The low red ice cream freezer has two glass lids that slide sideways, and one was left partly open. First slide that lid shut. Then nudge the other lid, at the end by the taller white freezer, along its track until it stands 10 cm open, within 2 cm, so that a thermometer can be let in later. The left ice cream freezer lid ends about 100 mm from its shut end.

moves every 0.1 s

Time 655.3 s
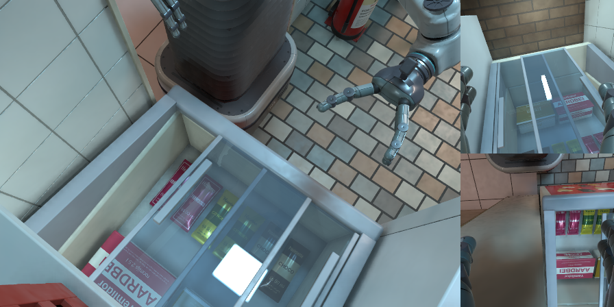C573 R459679382500600500580500441126t500425646i512574647m488574647e384657430 L557671313429509431433520572126t500575645i512426647m488426647e576685446

R500499501 L500498501
L497501498501499499500
L494505492504498497500
L488511485507497496500
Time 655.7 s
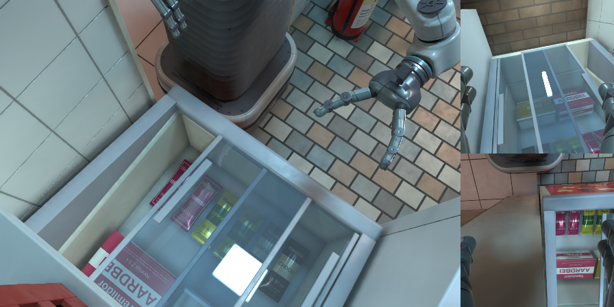C573 R459679382500600500580500441126t500425646i512574647m488574647e384657430 L555673310430514430432519571126t500575645i512426647m488426647e577684445

L481517477510496494500
L475522473513494492500
L471524473514493491500e515503472
L467524475514493490500e504511466
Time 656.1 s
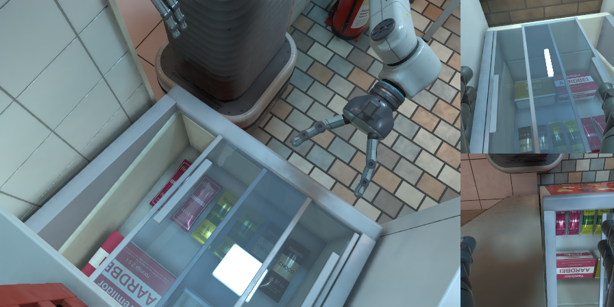C573 R459679382500600500580500441126t500425646i512574647m488574647e384657430 L544684299439535429428513569126t500575645i512426647m488426647e584684436

L464523476515493490500e494517460
L462522478514493491500
L462522480513493491500
L461522483513494491500
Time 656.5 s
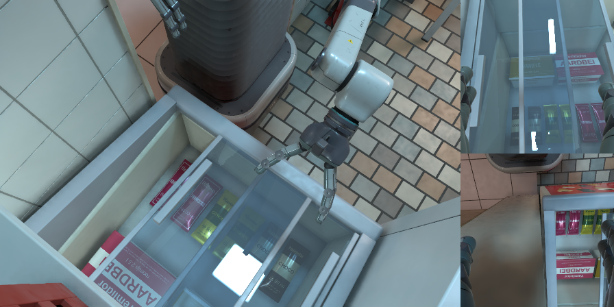C573 R459679382500600500580500441126t500425646i512574647m488574647e384657430 L528695289451556434424509564126t500575645i512426647m488426647e580692419

L460521485513494491500
L457521487513494491500
L458520489512494492500
L459518491511495493500
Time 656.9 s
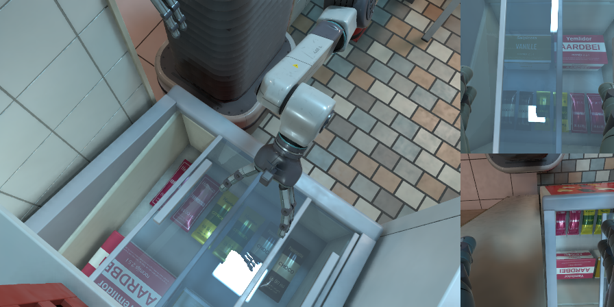C573 R459679382500600500580500441126t500425646i512574647m488574647e384657430 L510706283464574442419507559126t500575645i512426647m488426647e569697401

L461516493510496493500
L468512496508497495500
L476509498506497497500
L487504500503498498500
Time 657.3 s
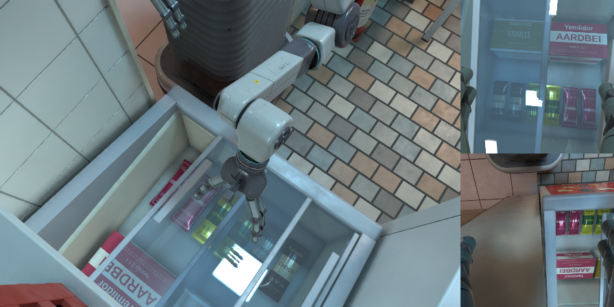C573 R459679382500600500580500441126t500425646i512574647m488574647e384657430 L498711281472582449417506555126t500575645i512426647m488426647e558698390

L495500501501500499500
hold
L500498501
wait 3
L500497502
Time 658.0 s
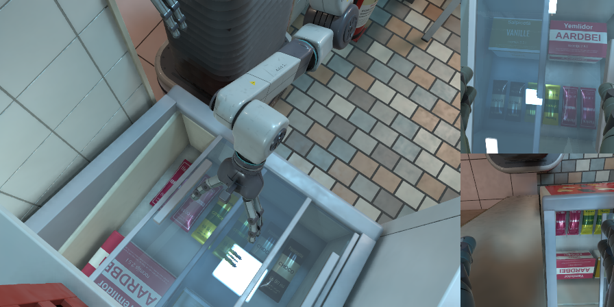C573 R459679382500600500580500441126t500425646i512574647m488574647e384657430 L498712281473582450417507556126t500575645i512426647m488426647e557698389

hold
hold
L499499501
L498507501
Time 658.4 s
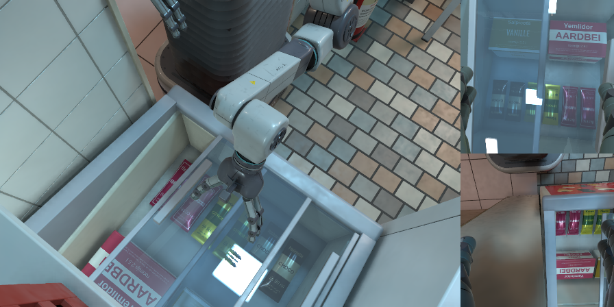C573 R459679382500600500580500441126t500425646i512574647m488574647e384657430 L497712281472582449417507556126t500575645i512426647m488426647e557698389

L496516500
L495524500
L493528500e499501504
L492529501
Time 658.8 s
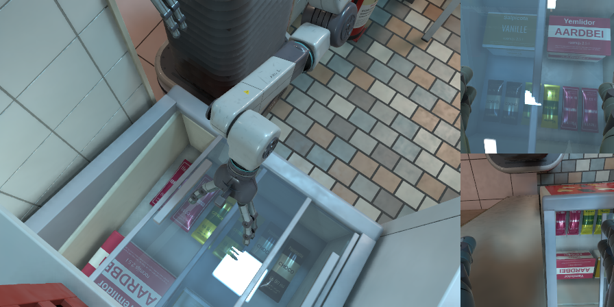C573 R459679382500600500580500441126t500425646i512574647m488574647e384657430 L495723281473582450417507556126t500575645i512426647m488426647e556699391

L491525502499502499500
L487516507499504499500
L484507511499506499500
L479500513499508498500
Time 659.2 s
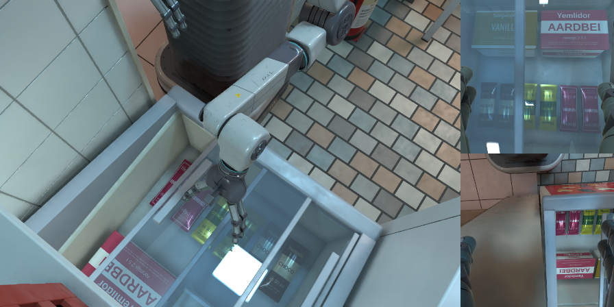C573 R459679382500600500580500441126t500425646i512574647m488574647e384657430 L489730283471582451421509561126t500572647i512426647m488426647e555699393

L473497513499510497500
L467496514499512497500t500505498
L463495516498514497500t500506498e495498489
L462495516498514497500t500507497
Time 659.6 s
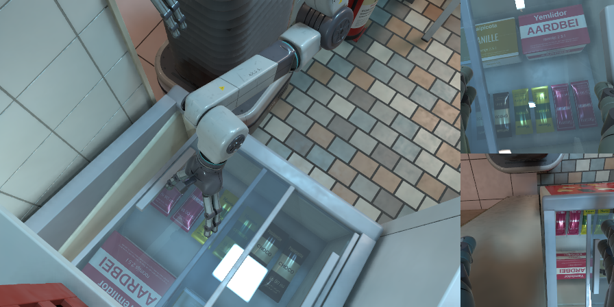C573 R459679382500600500580500441126t500425646i512574647m488574647e384657430 L475729289466582455434514574126t500572647i512426647m488426647e554699390

L462495516499514497500t500507497
L461495517499514497500t500507497
L462495516498514497500
L468495514499512497500t500507497
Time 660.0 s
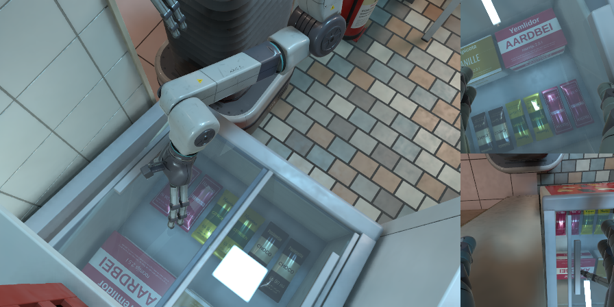C573 R459679382500600500580500441126t500425646i512574647m488574647e384657430 L460728295462583460451519585126t500574646i512426647m488426647e549698385

L475496512500509498500
L484497509500505499500
L490498506500503500500
L494498504
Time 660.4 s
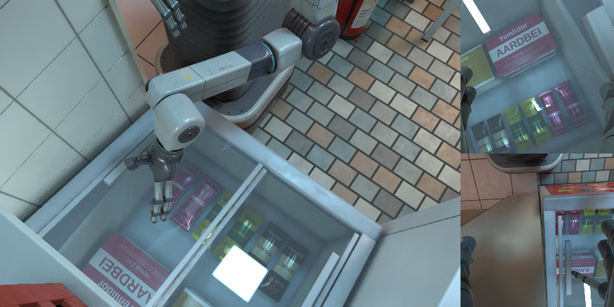C573 R459679382500600500580500441126t500425646i512574647m488574647e384657430 L453727298461584463458520589126t500576645i512426647m488426647e545698383

L495498505500500501500
L495498505
L494498505
hold
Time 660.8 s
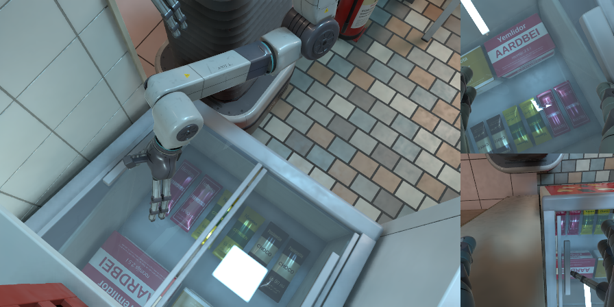C573 R459679382500600500580500441126t500425646i512574647m488574647e384657430 L453727299461584463459520589126t500573646i512426647m488426647e545698383

hold
Lt500508496
hold
L497498502500498501500t500509496
L502493499500496502500t500510496e501500498
L509486494501494503500t500510496
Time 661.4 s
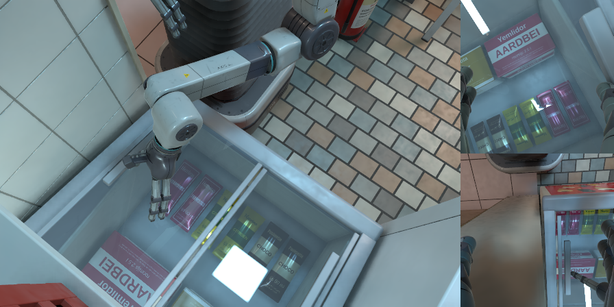C573 R459679382500600500580500441126t500425646i512574647m488574647e384657430 L453727298461584462458520588126t500574646i512426647m488426647e545698383

L520480488501490504500t500509496
L531477481502487504500t500502499
L539479477502485505500t500495502
R500499501 L542483476501485505500t500494503
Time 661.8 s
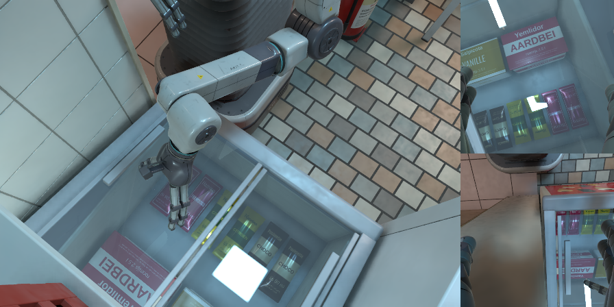C573 R459679382500600500580500441126t500425646i512574647m488574647e384657430 L464718291462582458442515580126t500580643i512426647m488426647e548698383

L546489475501485505500t500495502
L548495476502485504500e512499501
R500498502 L547499477502485504500e512498501
L548500477502485505500
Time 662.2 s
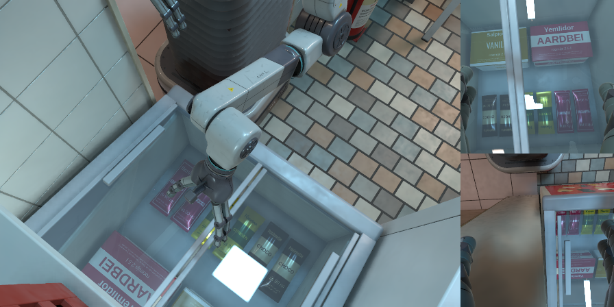C573 R459679382500600500580500441126t500425646i512574647m488574647e384657430 L485716280467581452425508566126t500575645i512426647m488426647e553698385

L548501477501485505500
L549501477501485504500
L549501477501485504500
R500499501 L548501477502486504500e506497494
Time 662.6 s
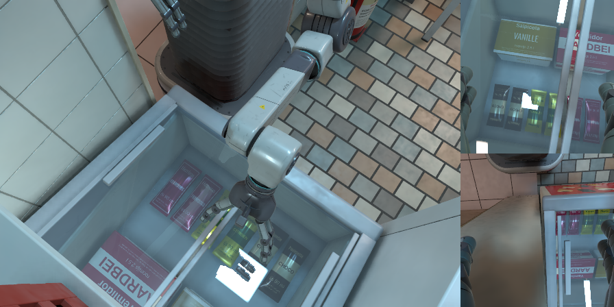C573 R459679382500600500580500441126t500425646i512574647m488574647e384657430 L506717269472580447412500548126t500575645i512426647m488426647e556698386

L547502477502486504500e506497492
L548501476501485505500e503497491
L545505477501485505500e501497491
L543508477501486504500
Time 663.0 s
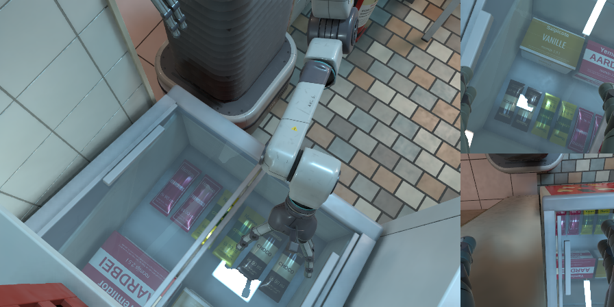C573 R459679382500600500580500441126t500425646i512574647m488574647e384657430 L526719259477580444404492528126t500575645i512426647m488426647e558696383

L538511478501487503500
L533512480501488503500
L524510486501491503500
L514507491500494502500
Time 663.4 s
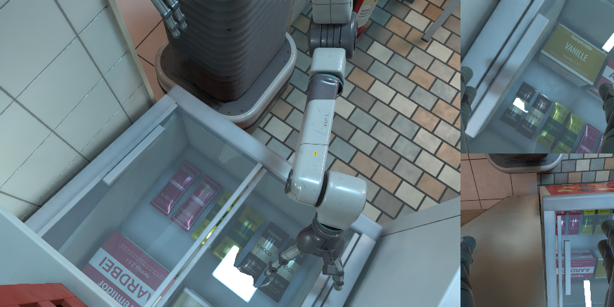C573 R459679382500600500580500441126t500425646i512574647m488574647e384657430 L541725250483580443402487511126t500575645i512426647m488426647e557695378

L506503496
hold
hold
L500498502
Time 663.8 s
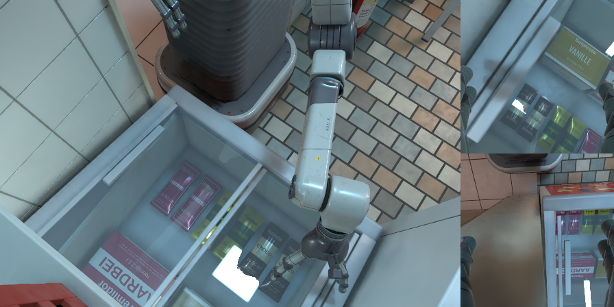C573 R459679382500600500580500441126t500425646i512574647m488574647e384657430 L542726248484580442401486509126t500575645i512426647m488426647e556694377

L500499502
L501504503
L502511505
L503515506
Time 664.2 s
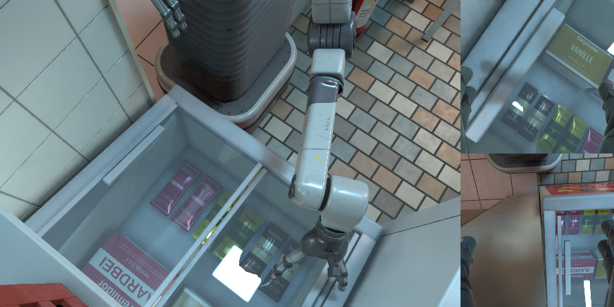C573 R459679382500600500580500441126t500425646i512574647m488574647e384657430 L543730250484580442401486509126t500575645i512426647m488426647e556695378

L503515506
L500512507500500499500
L495509510501501499500
L489504512
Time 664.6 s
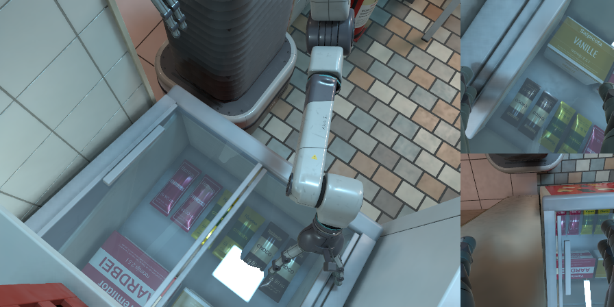C573 R459679382500600500580500441126t500425646i512574647m488574647e384657430 L542736253484580443401487510126t500575645i512426647m488426646e556696381

L484500514501501500500e498503509
L479499518501501500500
L476499521501502500500m500504502
L474499522501502500500m500505502
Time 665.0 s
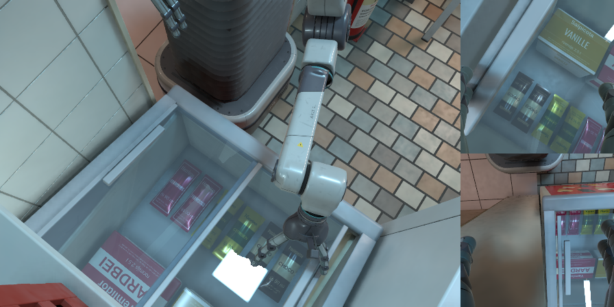C573 R459679382500600500580500441126t500425646i512574647m488574647e384657430 L533736259483581444402488513126t500575645i512426647m488422645e555698386

L473499522502501500500
L476499519502501500500m500506502
L478499518m500506502
L483499514m500506502
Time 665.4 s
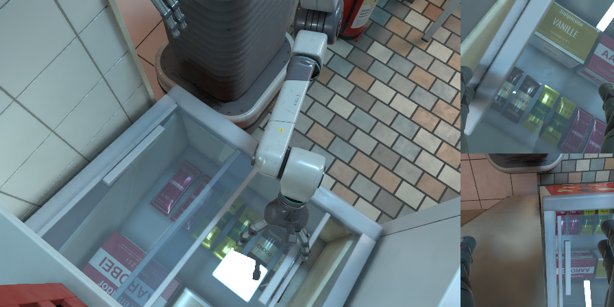C573 R459679382500600500580500441126t500425646i512574647m488574647e384657430 L524736267482582445402488514126t500575645i512426647m488424646e551700392

L488499510e498501504
L493499506m500506502e501500501
L498499503500500500500e500500499
hold
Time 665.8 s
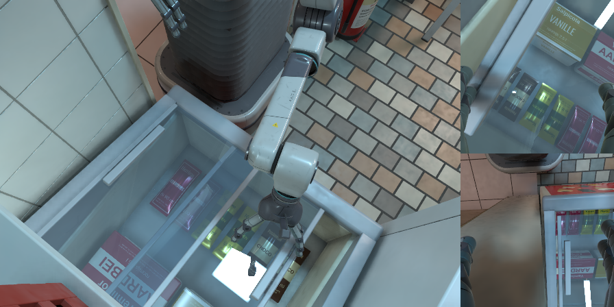C573 R459679382500600500580500441126t500425646i512574647m488574647e384657430 L522736269483582445402489514126t500575645i512426647m488426646e551700394

L499498501m500505502
L499497501
L500491500
L502482500
L503472500m500504502
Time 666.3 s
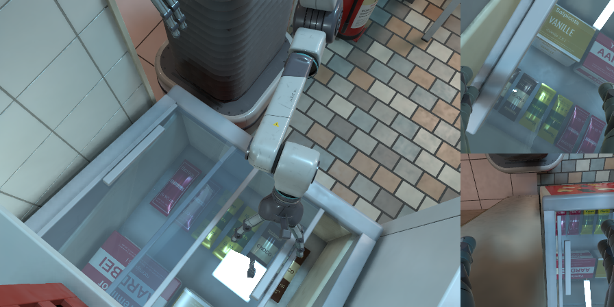C573 R459679382500600500580500441126t500425646i512574647m488574647e384657430 L522733268482582446402488514126t500575645i512426647m488429647e551700393

L504467502m500499500
L504465511m500496499
L504466521
L503470530e507501515
